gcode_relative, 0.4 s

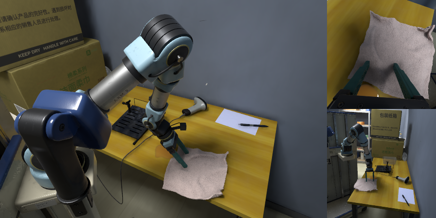R 247 -557 19, -24 -48 -84, -90 44 0, 67. Camera -304 -325 695, 79 -21 -57, -27 -96 -3

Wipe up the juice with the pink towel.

G91 G1 X27.1 Y53.2 Z0.3 A0.0 B0.1 C-3.3 S67.3
